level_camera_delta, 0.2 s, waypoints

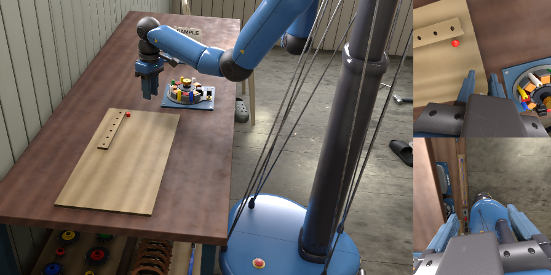R 304 676 1756, 0 100 0, 99 0 12, 94. L -153 702 1316, 0 100 0, 50 0 87, 28. Base. Camera 783, 3 55 83, 100 -5 0

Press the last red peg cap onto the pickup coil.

R500500500 L460513477500464501500 B500500500
